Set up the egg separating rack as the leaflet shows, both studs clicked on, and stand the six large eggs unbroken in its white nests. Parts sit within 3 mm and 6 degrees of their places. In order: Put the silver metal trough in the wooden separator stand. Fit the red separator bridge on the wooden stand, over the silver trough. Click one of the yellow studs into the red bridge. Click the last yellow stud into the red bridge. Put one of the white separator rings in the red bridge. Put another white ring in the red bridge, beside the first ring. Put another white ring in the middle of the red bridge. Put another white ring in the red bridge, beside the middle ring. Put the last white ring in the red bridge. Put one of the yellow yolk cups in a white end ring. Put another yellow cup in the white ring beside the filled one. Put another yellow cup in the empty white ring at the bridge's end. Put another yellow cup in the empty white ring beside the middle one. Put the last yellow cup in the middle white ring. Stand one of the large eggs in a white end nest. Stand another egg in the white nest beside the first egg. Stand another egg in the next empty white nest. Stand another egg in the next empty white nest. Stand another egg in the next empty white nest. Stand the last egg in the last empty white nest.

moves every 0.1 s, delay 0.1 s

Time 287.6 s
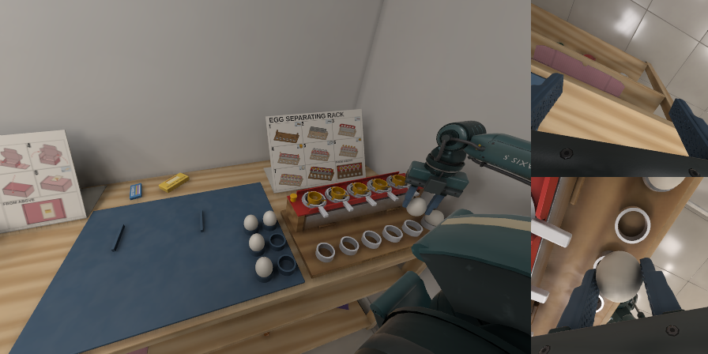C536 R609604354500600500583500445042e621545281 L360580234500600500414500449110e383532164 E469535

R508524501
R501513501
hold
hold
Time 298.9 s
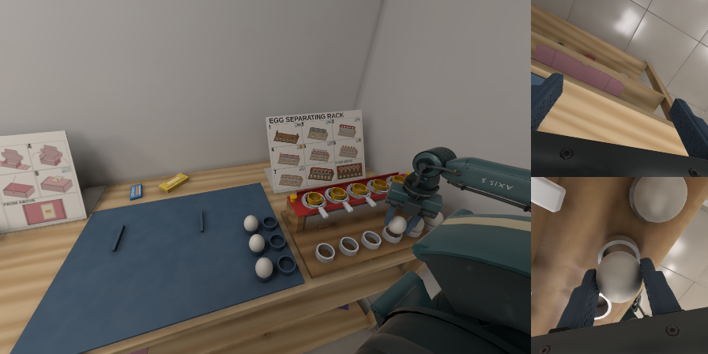C536 R594615350500600500584500445042e620545282 L360580234500600499414500449110e383532164 E469535

R501509500
R501508500
R500507500
R499504500
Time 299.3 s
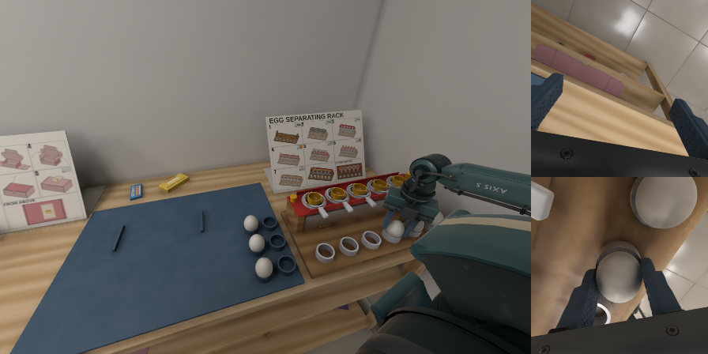C536 R594619350500600500583500445042e620545283 L360580234500600499414500449110e383532164 E469535

hold
hold
R500501500500500500510
hold
hold
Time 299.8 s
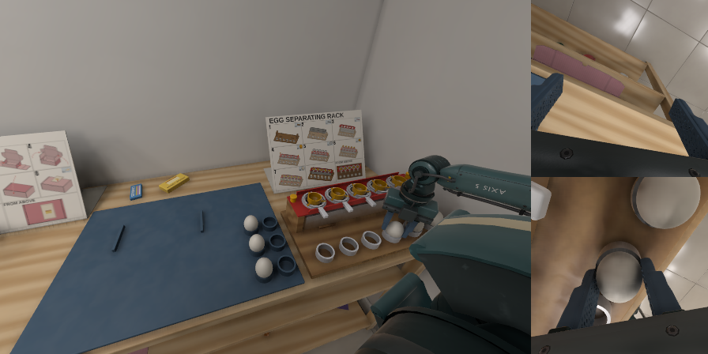C536 R594619350500600500583500445049e620545283 L360580234500600499414500449110e383532164 E469535

hold
R500498500
R500493500
R500487500
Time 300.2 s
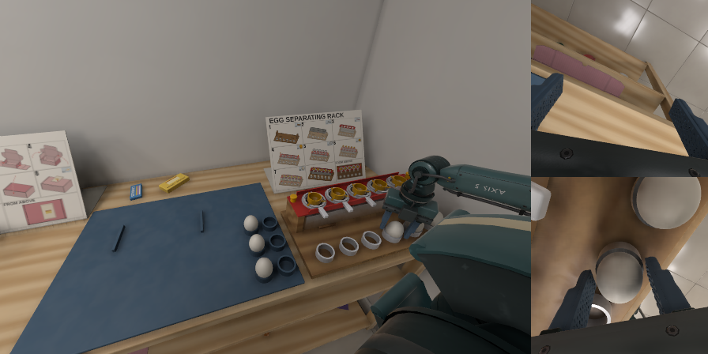C536 R594619350500600500583500445052e620544282 L360580234500600499414500449110e383532164 E469535

R500479500e501503495
R497473500e501503496
R483467500e500501502
R467465500e498500511
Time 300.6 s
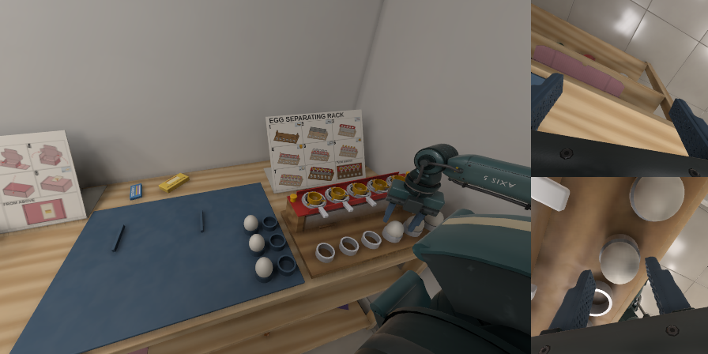C536 R591606350500600500583500445052e620545281 L360580234500600499414500449110e383532164 E469535

R453472499e495499522
R444482497e493499528
R441490494e490500532
R440494492
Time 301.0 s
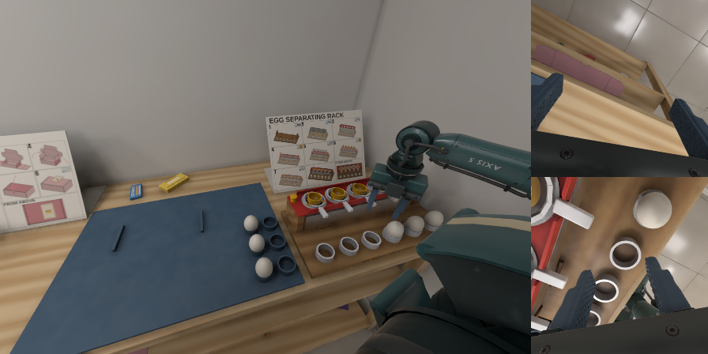C536 R571597349500600501583500445052e617545293 L360580234500600499414500449110e383532164 E469535

R441496489
R441498487
R442500485
R443501483
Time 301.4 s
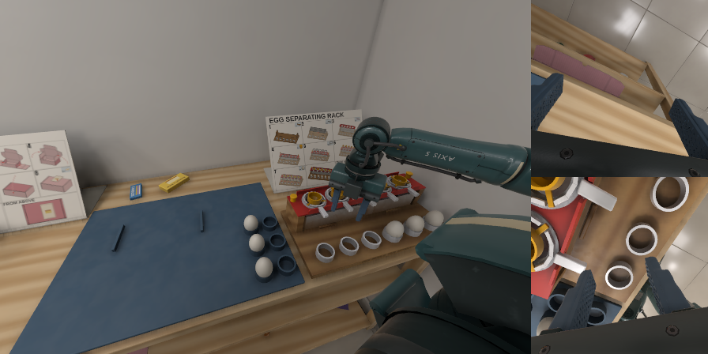C536 R541596343501600501583500445052e608544311 L360580234500600499414500449110e383532164 E469535

R443502480
R443503478e460496541 Le500500500
R444505476e456494539
R448506474
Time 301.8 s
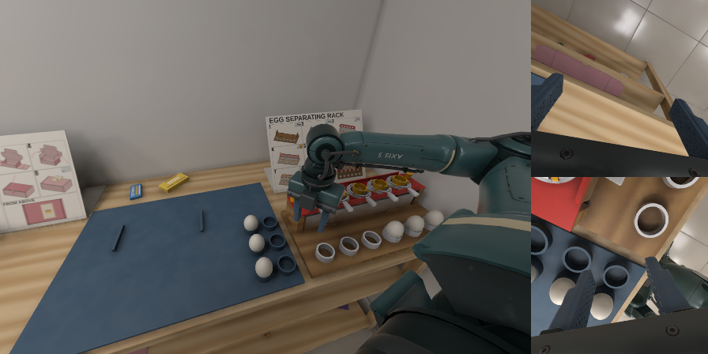C536 R519597335500600501583500445052e590542329 L360580234500600499414500449110e383532164 E469535

R453510475
R461514478
R474516485
R487514492
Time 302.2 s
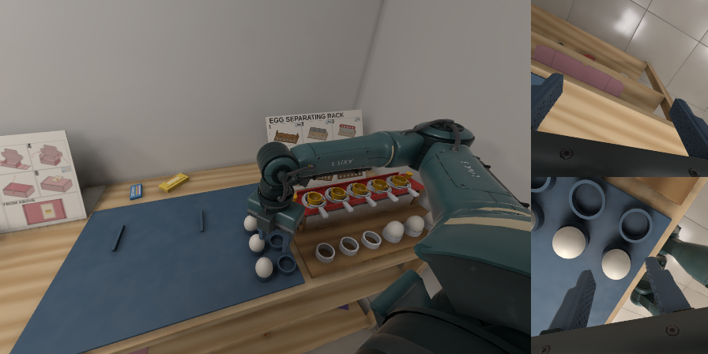C536 R500602325500600500583500445052e572545339 L360580234500600499414500449110e384532164 E469535

R496509497
hold
R500500500
hold
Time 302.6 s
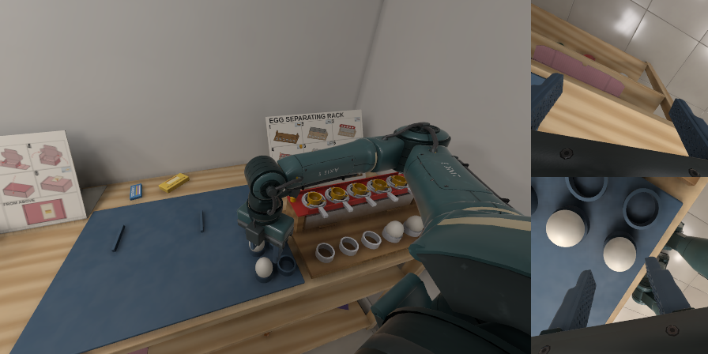C536 R497605324500600500583500445052e571546340 L360580234500600499414500449110e383532164 E469535

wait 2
R500502500
R499509499
R498518498
R499527498
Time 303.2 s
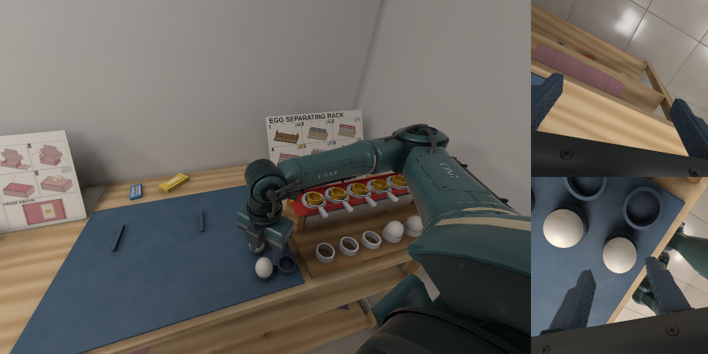C536 R497611323500600500583500445052e570548340 L360580234500600499414500449110e383532164 E469535

R499531499
R500526500
R500517500
R500509500
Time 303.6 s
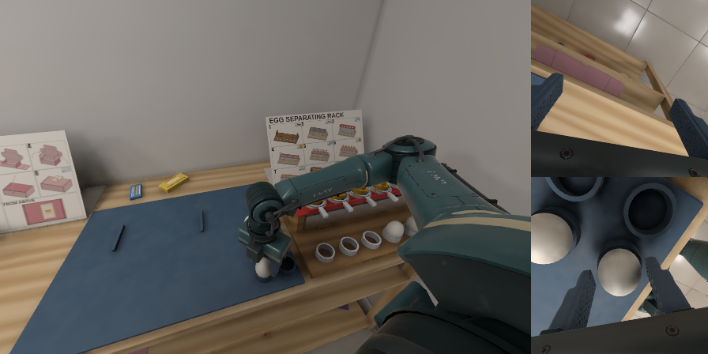C536 R497620323500600500583500445052e569553340 L360580234500600499414500449110e383532164 E469535

R500504500
R500502500
hold
hold
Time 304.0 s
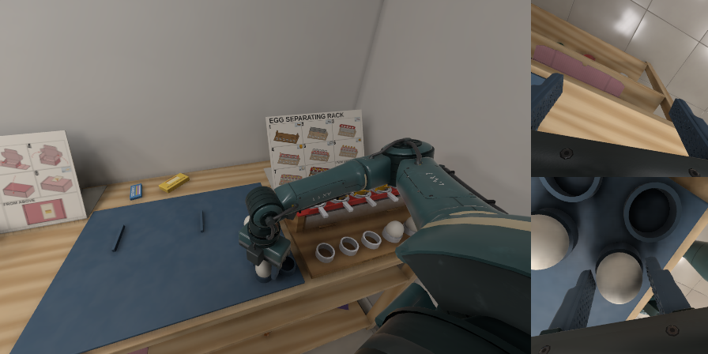C536 R497622323500600500583500445052e569554340 L360580234500600499414500449110e383532164 E469535

R500499500500500500497
hold
R500500500500500500497
hold
